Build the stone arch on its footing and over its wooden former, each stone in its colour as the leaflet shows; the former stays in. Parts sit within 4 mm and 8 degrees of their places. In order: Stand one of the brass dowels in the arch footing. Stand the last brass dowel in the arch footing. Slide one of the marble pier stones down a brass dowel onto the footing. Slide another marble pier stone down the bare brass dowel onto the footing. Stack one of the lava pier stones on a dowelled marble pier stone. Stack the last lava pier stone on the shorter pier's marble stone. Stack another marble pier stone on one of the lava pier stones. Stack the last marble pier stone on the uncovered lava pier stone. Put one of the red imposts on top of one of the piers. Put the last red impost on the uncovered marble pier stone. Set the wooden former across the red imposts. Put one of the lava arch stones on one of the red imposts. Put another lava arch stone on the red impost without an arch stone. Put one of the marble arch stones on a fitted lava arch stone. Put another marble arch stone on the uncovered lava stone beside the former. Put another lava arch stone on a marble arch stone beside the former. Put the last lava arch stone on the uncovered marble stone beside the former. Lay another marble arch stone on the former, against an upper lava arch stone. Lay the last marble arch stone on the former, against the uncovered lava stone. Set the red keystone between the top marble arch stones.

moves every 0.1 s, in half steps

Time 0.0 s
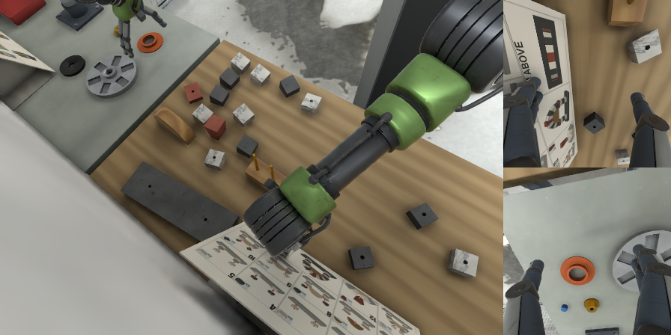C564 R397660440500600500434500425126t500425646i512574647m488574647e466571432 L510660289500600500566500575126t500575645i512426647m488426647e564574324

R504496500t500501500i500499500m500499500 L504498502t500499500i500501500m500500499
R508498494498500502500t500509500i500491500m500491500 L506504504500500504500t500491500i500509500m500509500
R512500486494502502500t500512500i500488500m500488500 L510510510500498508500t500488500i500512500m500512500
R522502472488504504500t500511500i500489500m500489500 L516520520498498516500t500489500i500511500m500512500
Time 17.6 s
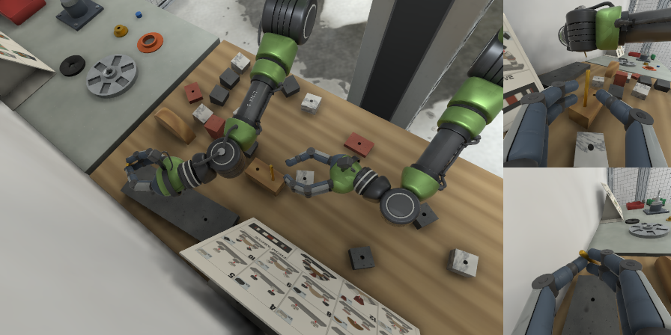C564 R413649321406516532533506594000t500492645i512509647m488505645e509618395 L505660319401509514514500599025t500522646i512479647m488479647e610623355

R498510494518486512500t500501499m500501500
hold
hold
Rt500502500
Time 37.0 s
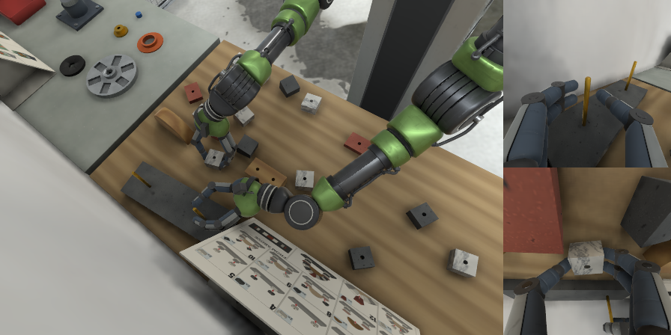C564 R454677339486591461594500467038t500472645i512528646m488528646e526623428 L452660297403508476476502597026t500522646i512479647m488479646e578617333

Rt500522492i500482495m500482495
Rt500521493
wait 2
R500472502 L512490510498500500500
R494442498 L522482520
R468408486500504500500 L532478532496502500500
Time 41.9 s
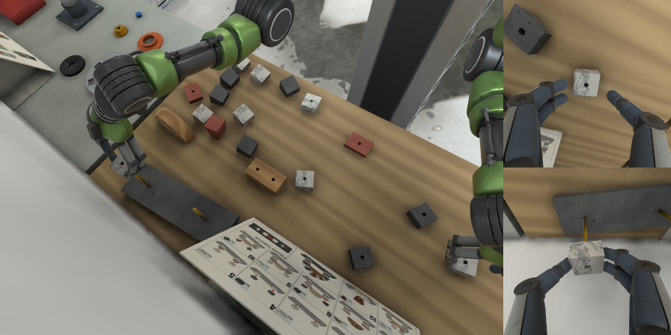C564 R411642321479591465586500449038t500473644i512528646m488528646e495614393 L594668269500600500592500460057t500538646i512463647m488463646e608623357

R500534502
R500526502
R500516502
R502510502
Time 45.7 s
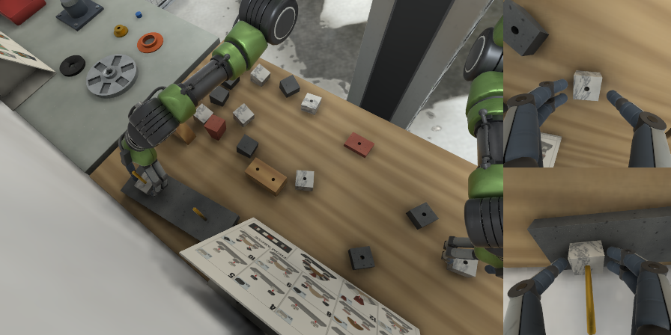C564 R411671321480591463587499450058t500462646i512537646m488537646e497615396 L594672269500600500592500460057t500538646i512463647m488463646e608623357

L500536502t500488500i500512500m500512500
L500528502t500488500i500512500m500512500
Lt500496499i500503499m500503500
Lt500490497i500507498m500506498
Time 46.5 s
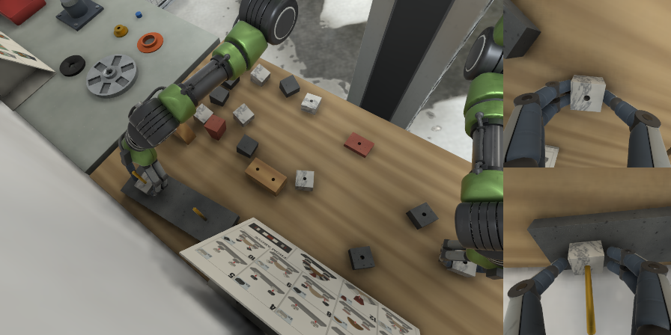C564 R411671321480591463587499450058t500462646i512537646m488537646e497615395 L594678269500600500592500460038t500528644i512472646m488472646e608623357

Lt500479493
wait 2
R504478506 L498474502
R506456512 L490448502500504500500
R516436524 L458424509500514500500
R528426538 L422418517500524500500
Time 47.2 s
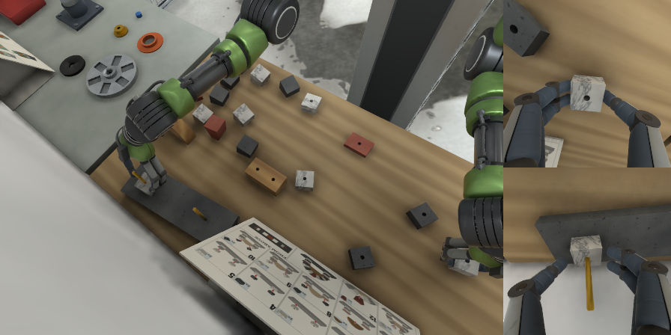C564 R412665322480591463586499450058t500462646i512537646m488537646e498616397 L591671269500600500591500458038t500528644i512472646m488472646e608623357

R541432549 L386424525500534500500
R547442557 L366434528500540500500
R547458555 L356444530500546500500
R541470547 L352450530500550500500
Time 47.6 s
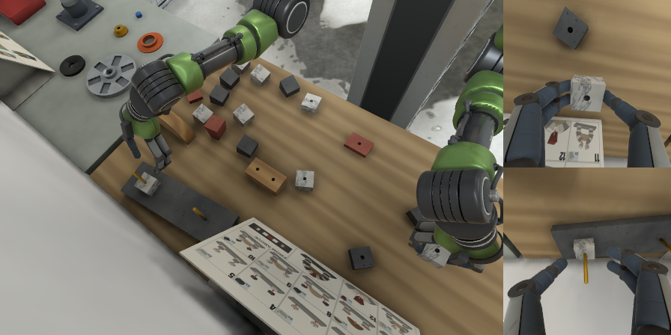C564 R419655331479591463586499450058t500462646i512537646m488537646e505620404 L571660274500600499579499439038t500528644i512472646m488472646e607623352

R528482530 L350454532500552500500
R514490516 L348456532502554502500
L348458532502556502500
L348458530502558502500
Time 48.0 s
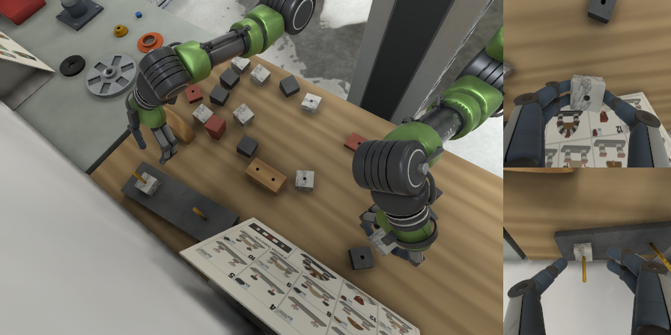C564 R423653335480591463586499450058t500462646i512537646m488537646e508621407 L545652279501600499557499418038t500528644i512472646m488472646e599623345

L348458530500558502500
L348458532500560502500
L348458532500560502500
L348456532502560500500
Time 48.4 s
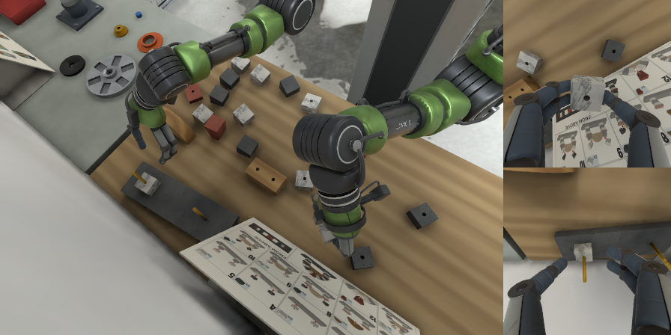C564 R422653335480591463586499450058t500462646i512537646m488537646e508621407 L520646284501600499526499403038t500528644i512472646m488472646e586620339

L348456530502558500500
L350456530500556502500
L350456530500556502500
L350456532500554502500
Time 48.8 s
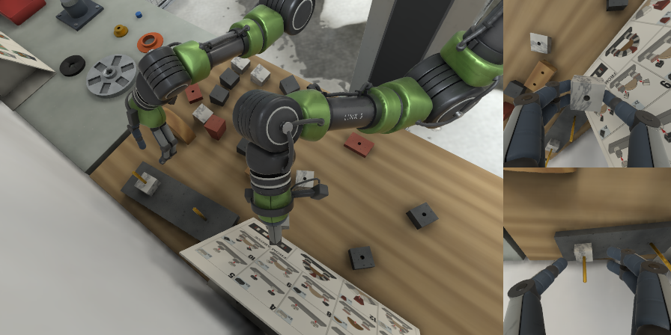C564 R422653335480591463586499450058t500462646i512537646m488537646e508621407 L494639289501600500492500400038t500528644i512472646m488472646e570615335

L350456530500552502500
L350458530500550502500
L354462530500546502500
L362468528500540502500
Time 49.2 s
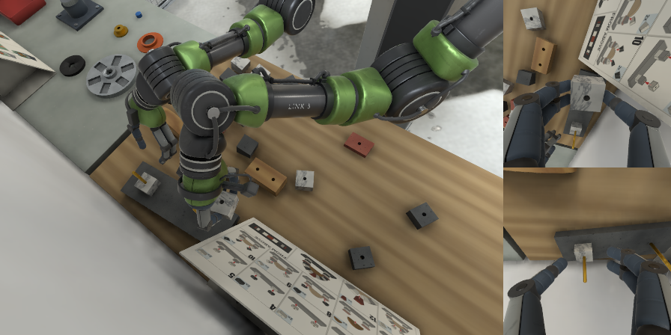C564 R422653335480591463586499450058t500462646i512537646m488537646e508621407 L468632294502600500464500407038t500528644i512472646m488472646e552605334

L388480523500532502500
L420494515500522504500
L454502509500512504500
L478502504
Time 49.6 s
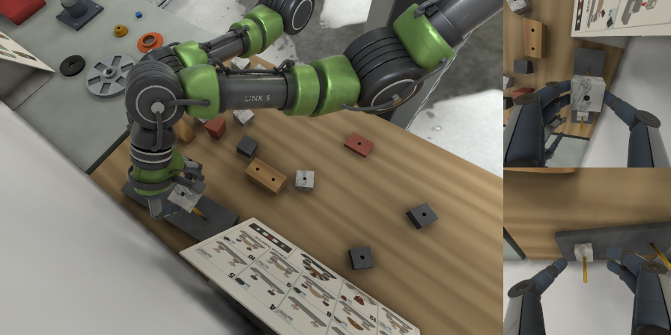C564 R422653335480591463586499450058t500462646i512537646m488537646e508621407 L452630297501600499450500413038t500528644i512472646m488472646e542597333

L492500502500502502500
R504498500 Lt500479494m500518495
hold
hold
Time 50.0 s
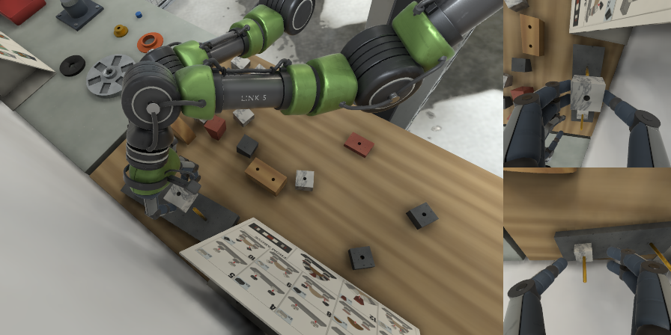C564 R422653335480591463587499450058t500462646i512537646m488537646e508621407 L450631297501600499449500414038t500528645i512472646m488472646e541596333

hold
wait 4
R504498500 L506496498
hold
hold
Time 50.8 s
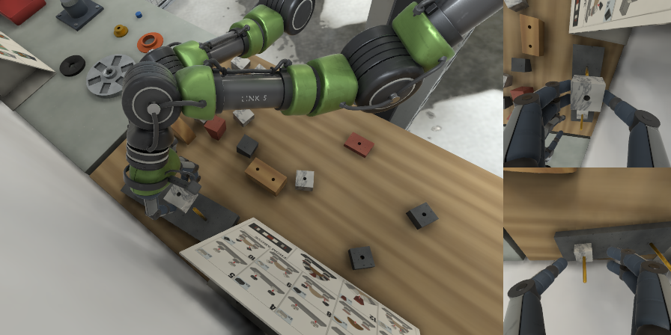C564 R422653335480591463587499450058t500462646i512537646m488537646e508621407 L451631297500600499449500414038t500528645i512472646m488472646e541596333

R504496500
hold
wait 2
L504526500502500500500
L504554500
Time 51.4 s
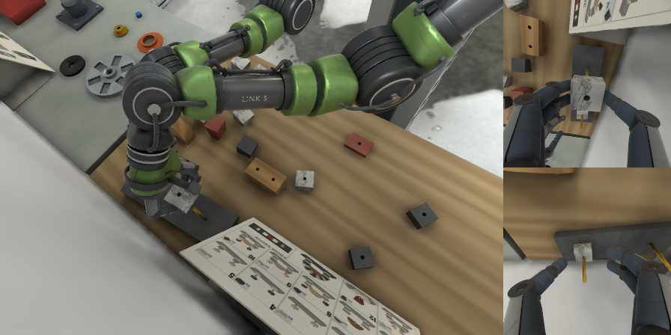C564 R423653335480591463587499450058t500462646i512537646m488537646e508621407 L451631297500600500449500414038t500528645i512472646m488472646e541596333

L506576500502500502500
L504578500502500502500
L506562500
L504540502
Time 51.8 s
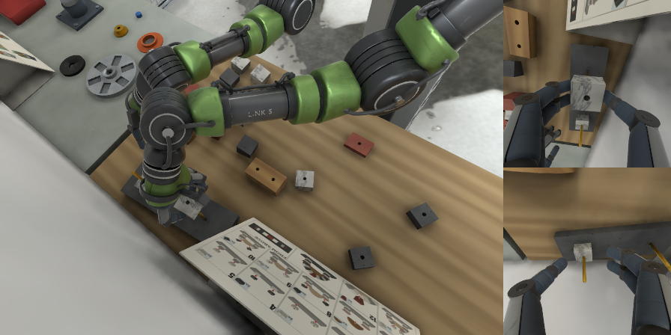C564 R423653335480591463587499450058t500462646i512537646m488537646e508621407 L451644297500600501449501414038t500528645i512472646m488472646e543598333

L504520502
L502512502
L502512500
L504512500
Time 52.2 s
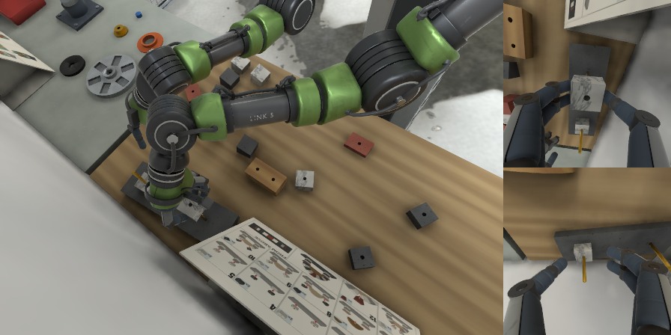C564 R423653335480591463587499450058t500462646i512537646m488537646e508621407 L451648297500600501449501414038t500528645i512472646m488472646e544598333

L504508500
hold
hold
hold
L502522500
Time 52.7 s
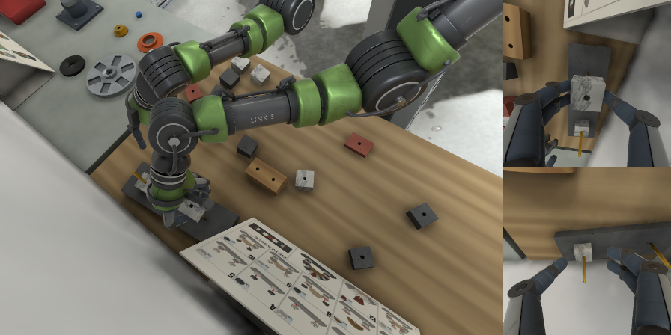C564 R423653335480591463587499450058t500462646i512537646m488537646e508621407 L451649297500600501449501414038t500528645i512472646m488472646e544599333

L502548500
L504570500
L502578500500500502500
L502580498
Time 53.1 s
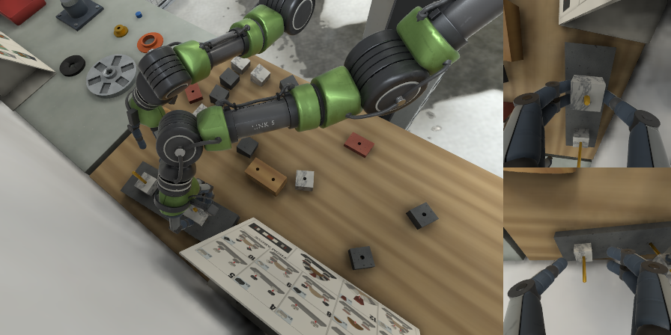C564 R423653335480591463587499450058t500462646i512537646m488537646e508621407 L451659297500600501449501414038t500528645i512472646m488472646e544598333

L502576498
L504556500
L504534500
L504514500
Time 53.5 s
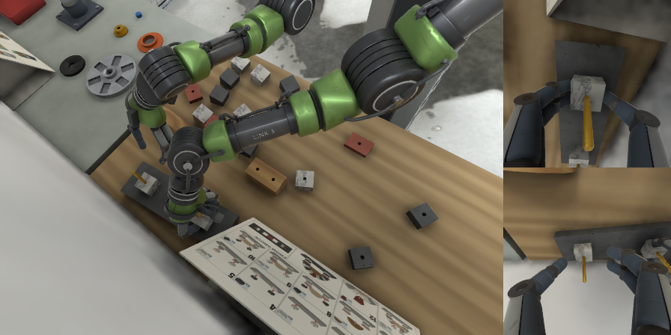C564 R423653335480591463586499450058t500462646i512537646m488537646e508621407 L451670296500600501449501414038t500528645i512472646m488472646e542597333

L504506500t500485496i500514497m500514496
Lt500495499i500505499m500505499
Lt500501500i500499500m500499500
Lt500502500i500498500m500498500
